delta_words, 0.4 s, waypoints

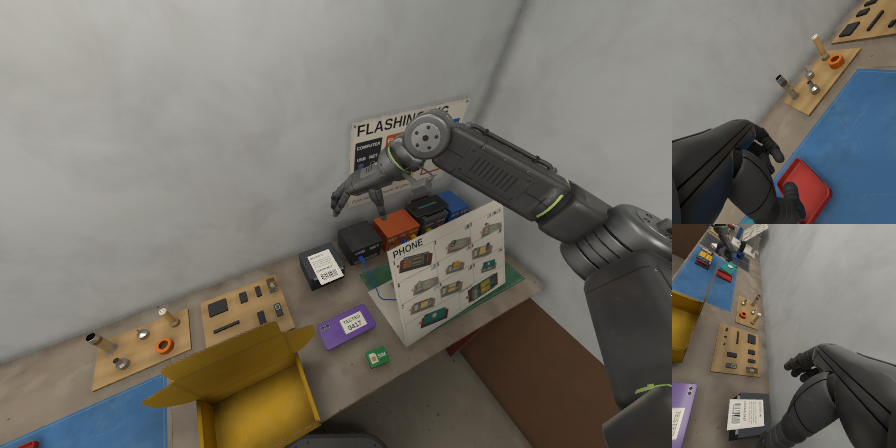R 49 364 377, 0 100 0, -99 0 15, 81, tips 13 -10 103, 18 89 104, 3 90 105, -11 90 102, -24 88 86. L -629 629 -39, 0 100 -1, 21 -1 -98, 15, tips 14 -20 91, 15 -59 92, 5 -37 62, -8 -34 56, -18 -32 49. Base. Camera 1507, 0 72 69, 100 0 0

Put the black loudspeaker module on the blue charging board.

R right 0 tipaway 0t500500500i500500500m500500500r500500500l500500500 L right 81 up 35 away 138 tipaway 1 cw 18 close 1t500499500i500501500m500500499r500500500l500500501 B500500500
